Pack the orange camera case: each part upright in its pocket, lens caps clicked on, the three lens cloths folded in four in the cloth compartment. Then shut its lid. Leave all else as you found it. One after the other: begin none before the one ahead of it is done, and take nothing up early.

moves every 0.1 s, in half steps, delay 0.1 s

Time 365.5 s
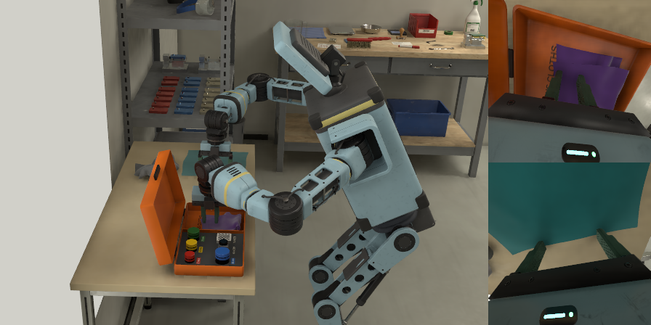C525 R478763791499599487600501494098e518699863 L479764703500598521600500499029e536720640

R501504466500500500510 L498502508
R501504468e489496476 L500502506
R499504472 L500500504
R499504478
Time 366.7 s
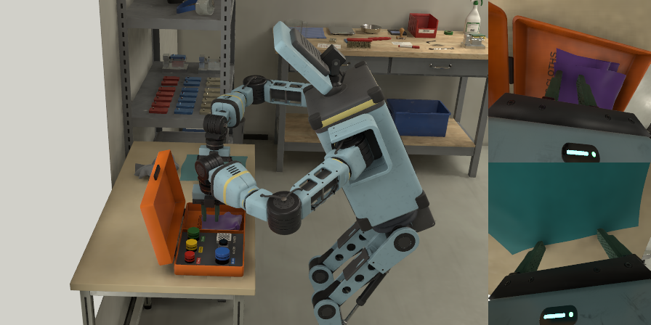C525 R477763780499599487600500494100e515698854 L479764706500598521600500499029e535720641

R501504462 L500488498
R501504458 L498486498
R501504456 L498484498
R501504456 L500484500
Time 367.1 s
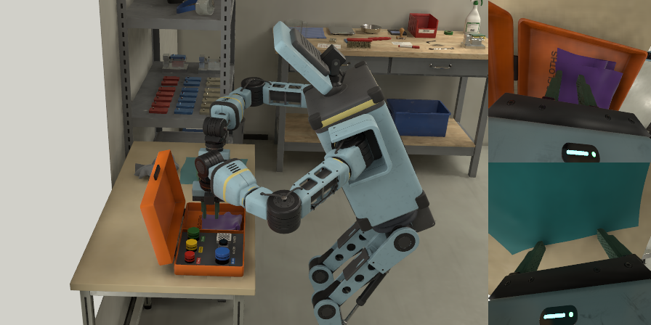C525 R478763772499599487600500494100e513699848 L479760705500598521600500499029e535719640

R501504456 L500484500
R501504456 L500484500
R500504454 L500484500
R501502456 L500484502
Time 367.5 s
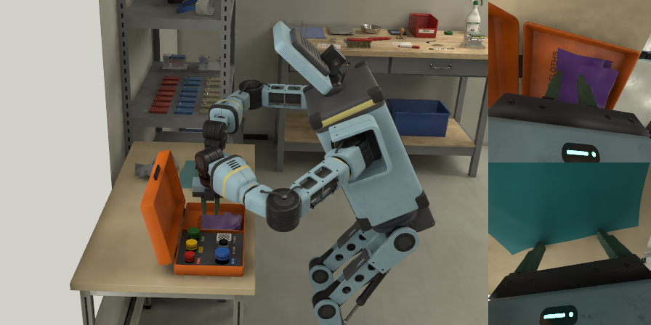C525 R478763763499599487600500494100e511699841 L479757705500598521600500499029e534717641

R501488470 L500484502
R502472488498500500495 L498482504
R498460514 L498478510
R499458536500500500493 L501474520498500500503
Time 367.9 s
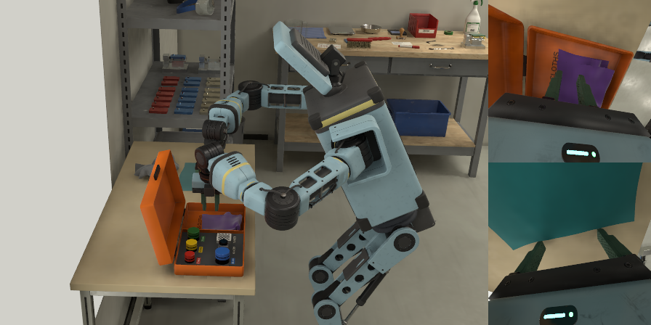C525 R478761758499599487600500494100e510698836 L479754705500598521600500499029e533716641

R502466564e514474558 L501478542e475488523
R503478586500498498500e520480575 L500484564498500500500
R503484596500498498493 L499492578498500500500
R503484596 L497496584496500500503
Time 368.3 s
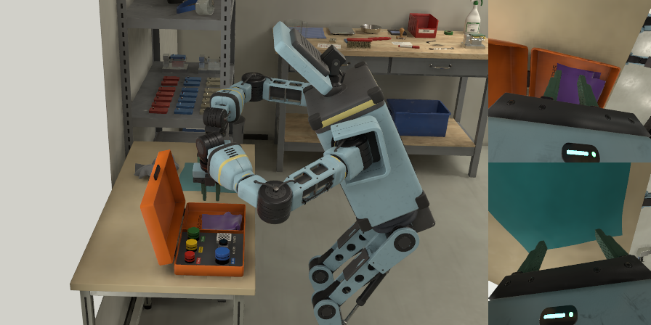C525 R478753774499599486600500495087e512693848 L479749716500598520600500499032e528714646

R503488596500498500493 L497500584
R501492596 L499502586498500500500
R503500596500500500493 L499508586498500500500
R503506594 L497512586496502502500
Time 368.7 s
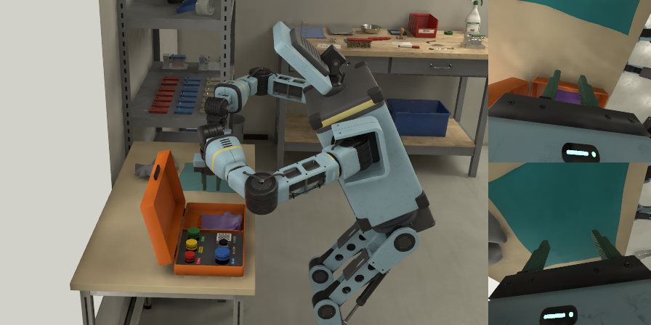C525 R478751794499599486600501496074e520693865 L478749735501598518600500499035e519714659

R503512590500500498493 L495518584
R503512578e535502545 L495520582498504500500
R502510556500500500493 L494522574496504500500
R501504534 L496518566
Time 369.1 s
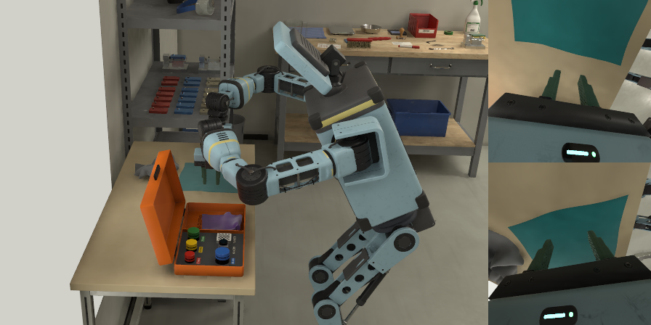C525 R478753811500599486600500496066e528694878 L477752751501599516600500497035e513715675

R501502516502500500493 L498514548
L499510528500502500500
R500500498500500500493 L498504510
hold
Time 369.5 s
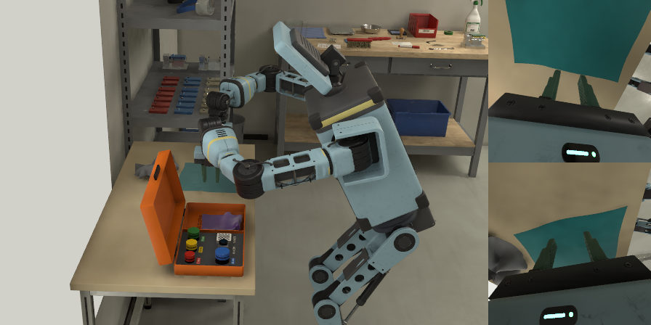C525 R478753816499599486600500496046e530694880 L477755762501599514600500495035e510716685

R500500500500500500493 L500500502
hold
R500500500500500500497
hold
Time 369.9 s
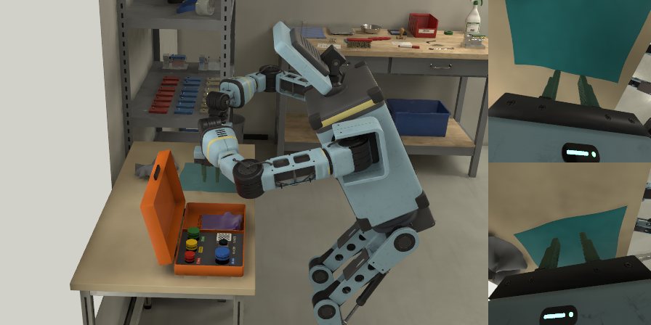C525 R478753816499599486600500496035e531694880 L477755762501599514600500495035e510716686

R498502500
R498504502 L500504500500498500500
R496508502500498500500 L498508504
R494514504500496498500 L496514506500498500500
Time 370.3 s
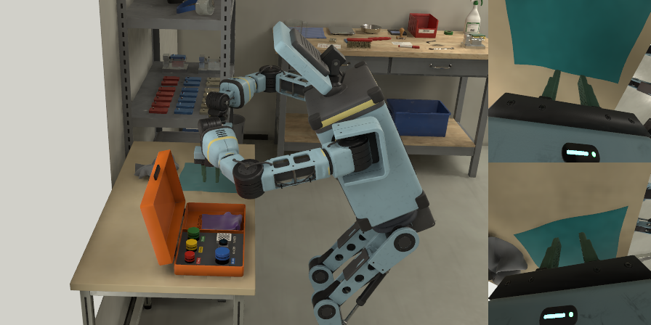C525 R478754816499599486600500496036e530694880 L477756762501599514600500496035e510716686

R492520506 L494518510500498500500
R490522508500498500500 L494522510500496498500
R488522506500496500497 L494524510
R490522504 L494522510500496500500
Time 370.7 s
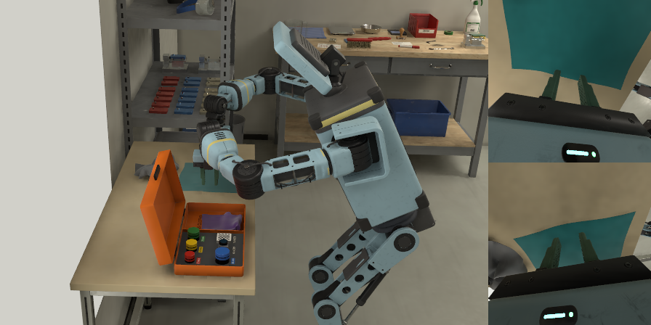C525 R476758817500599486600499498036e530696880 L475760764501599514600499498035e510717688

R494520502 L496518508
R498514502500498500500 L500514502
R500510502 L500510500
R500508500 L500508500
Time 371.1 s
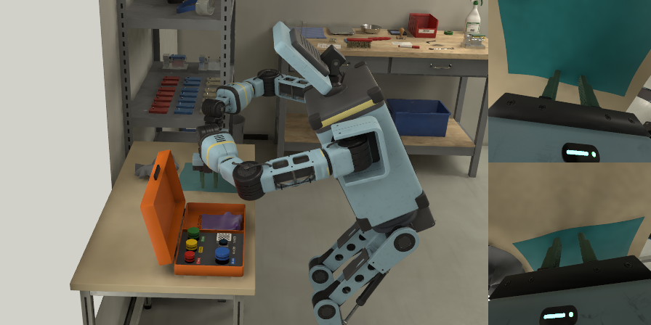C525 R475762818501599486600499500033e529698879 L475764765501599514600499500035e511719690

R500508500 L500508500
R500508500 L500508500
R500506500 L500506500
R500504500 L500504500
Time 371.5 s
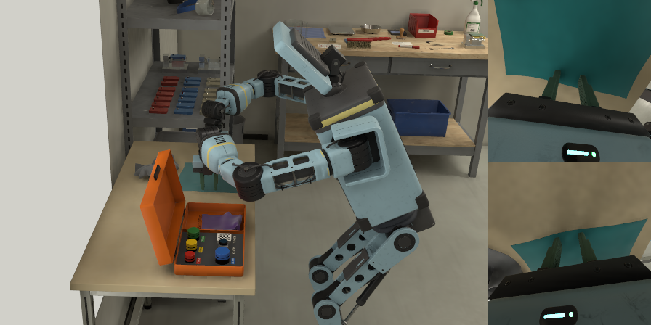C525 R475763818501599486600499500032e529699879 L475765765501599514600499500035e511720690

L500504500500500500497
hold
L500504500500500498490
hold
L502504500500500498510
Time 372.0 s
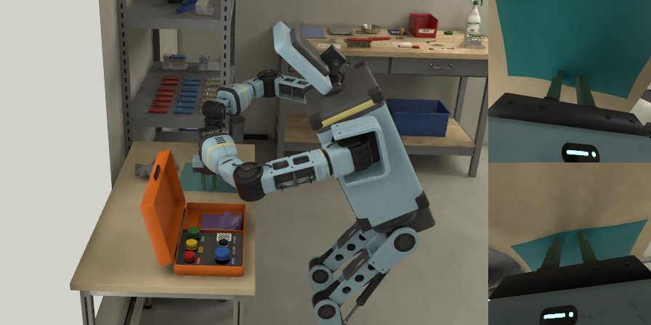C525 R475763818501599486600499500032e529699879 L475765765501599514600499500024e511720690

hold
hold
hold
R502504500500500498497 L500504498500500500496
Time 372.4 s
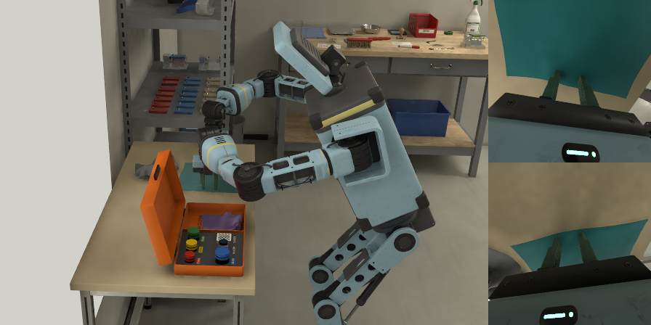C525 R475763818501599486600499500033e529699879 L475765765501599514600499500034e511720690

R504504500500500498492 L502504500500500500493
R506504500 L504504500
R508502500500500500496 L508504500498500498494
R510502500 L508504500
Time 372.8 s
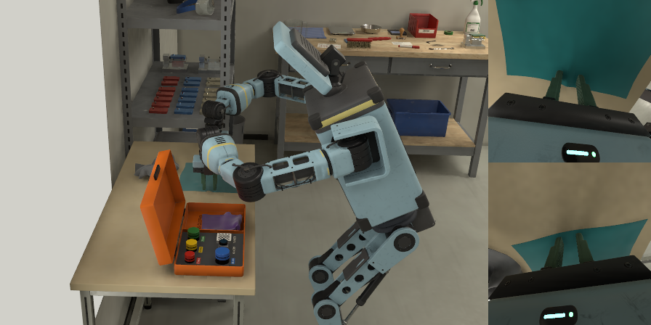C525 R475763818501599486600499500025e529699879 L475765765501599514600499500027e511720689

R508502500500500498495 L508504500500500500495
R506502500 L508504500
R506502500500500498496 L508504500500500498495
R508502500 L508504500
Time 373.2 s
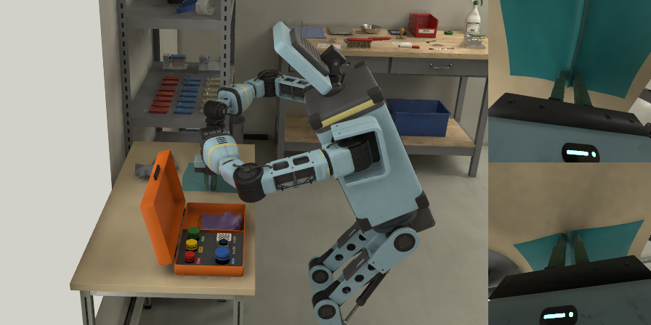C525 R477763818501599486600499500012e530699880 L477765765500599514600500500012e511720689

R508502500500500500495 L508504500500500498496
R506502500 L508504500
R506502502500500498497 L508504500500500498497
R508502502 L508504500
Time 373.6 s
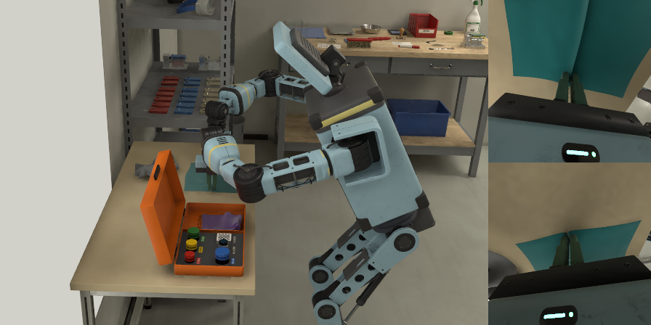C525 R478763817501599486600499500002e530699880 L478765765501599514600499500002e511720688

R508502500 L508504500
hold
R502502500500500500497 L504504500500500500497
hold
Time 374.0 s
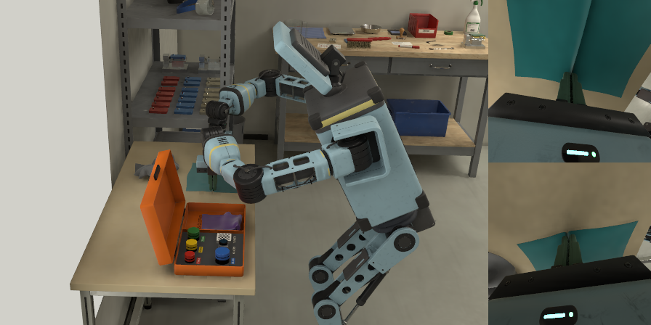C525 R479763818501599486600499500002e531699881 L478765765501599514600499500002e511721688

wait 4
R502498500 L504500500
R502494500 L504494500
R500484500 L502484500
R498476500500500502500 L500476500
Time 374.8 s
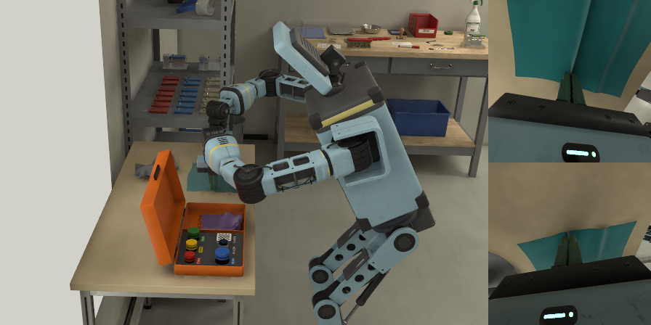C525 R479763818501599486600499500002e531699881 L479765765501599514600499500002e511721688

R498468500 L500468500
R498462500e500476500 L498462500500500502500
R496454498 L498456498
R496450496 L496450496
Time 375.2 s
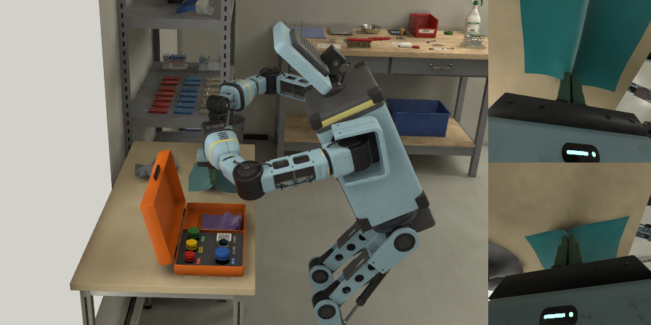C525 R479758818500599486600500500002e531696881 L479759765501599514600499500002e510717688

R494446494 L494444496
R492442494 L494442496
R492442496 L494442496
R494442494500502500500 L494442494500502500500
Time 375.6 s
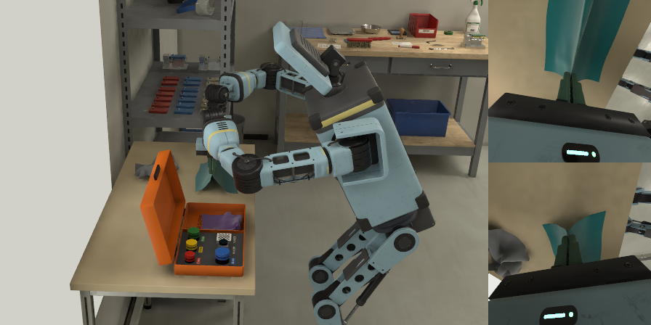C525 R478745817500599486600500500002e531691880 L478747764500599514600500500002e509711688

R496448492500508502500 L484446493500508500500e494456502
R500454488500516502500 L474454491500514500500e494448504
R504468486500522502500 L464468489500522502500e496460506
R505480482500528502500 L456480489500528502500
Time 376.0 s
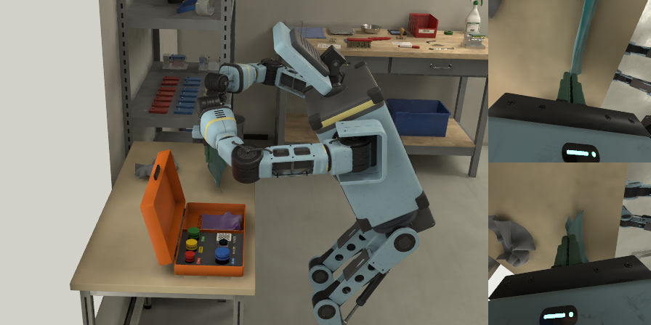C525 R477733815499599486600500494002e530686879 L474735763501599514600500495002e508702688

R507492480500530502500 L454492492500532502500
R507494478500532502500 L454494494500532502500
R509498478502532502500e496482490 L454496494502530504500
R509498476502532502500 L454496496502530504500
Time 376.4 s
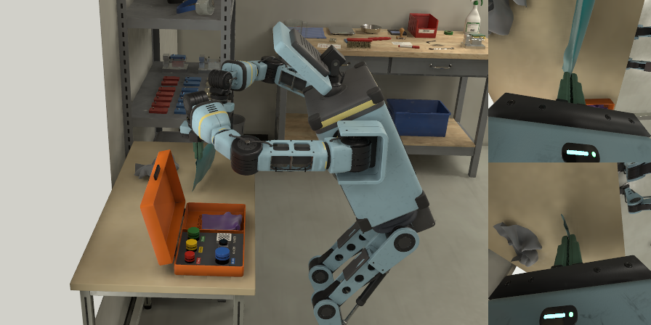C525 R479730811494599487596502473002e530684878 L465732761503599514596501472002e507698692

R507496474500532502500 L456496497502532502500
R505498474500530500500 L456498499500532502500
R505498474500530502500 L456498501500532502500
R505498470502530502500 L458498503502532504500
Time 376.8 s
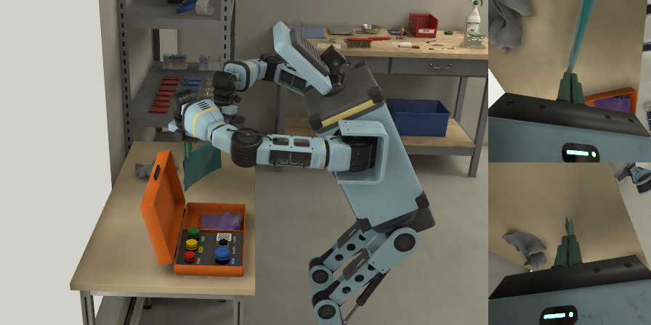C525 R480730805490599489587503451002e528681875 L455732760504599514587503451002e507694700

R505498468502530502500 L460496503502530504500
R503498470502530502500 L464500501502528504500
R507510474502522504500 L480510497502522504500
R513524476504510506500 L498524490504512506500
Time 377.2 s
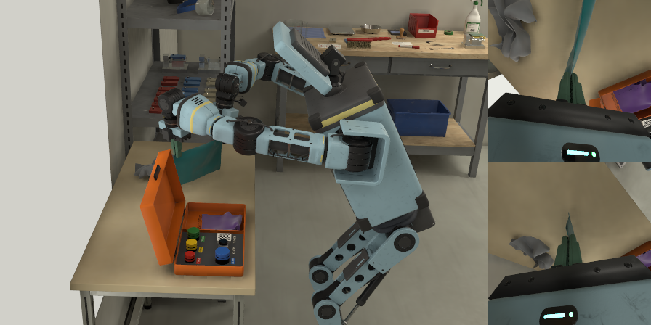C525 R481730799487599493574505433002e525679870 L446731760506599514574505433002e509690713

R519532475506504506500 L509532482506504508500
R519532475508502508500 L517532475508502508500
R521530477510500508500 L521532475510500508500
R523532477510500508500e485494472 L523532477510500508500
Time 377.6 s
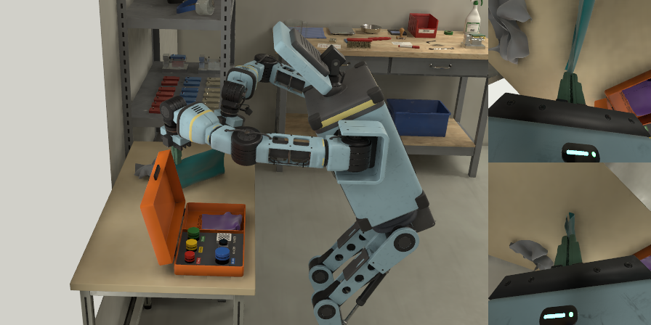C525 R485736793482598498570512429002e523679867 L448737757501598518569512429002e507696700

R525532477510500510500 L523534477510500510500
R523530477510500510500 L523534475510500510500
R523532475510500508500 L523532473510500508500
R523532475510500508500 L523532473510500508500
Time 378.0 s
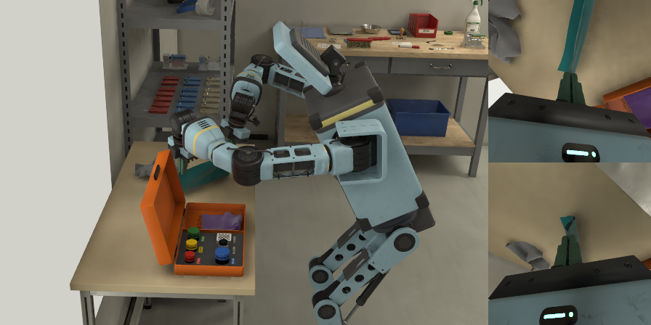C525 R490742789475597506568522430002e519679860 L453744752494597525568522430002e509705683

R525532477510500510500 L523534475510500510500
R525532477510500510500 L523534475508500510500
R525532475510500510500 L523532475508500510500
R523532475510500510500 L523530475510500508500
